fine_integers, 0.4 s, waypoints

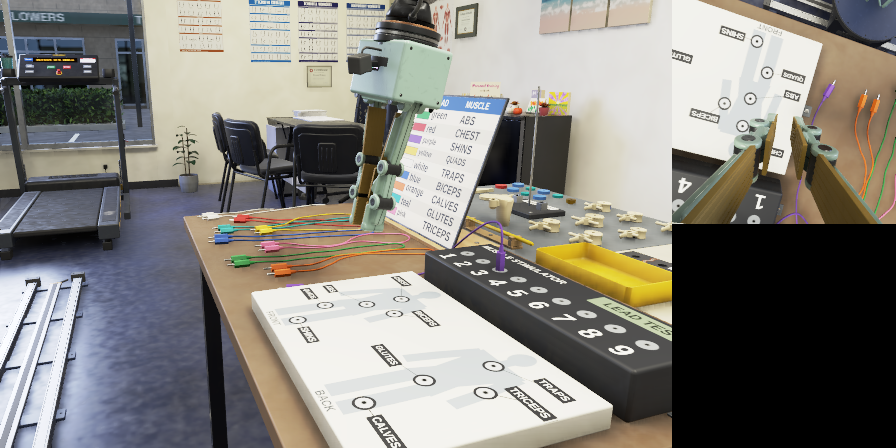R 773 -381 925, -19 5 -98, -15 99 8, 21. Base. Camera 454 -1122 1117, 33 91 -25, 94 -34 0
77269,-38099,92479,2307,-29398,-936,2063,0,0,0

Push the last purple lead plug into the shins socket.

74581,-34683,90182,1184,-26324,-546,2362,-10,-19,-1
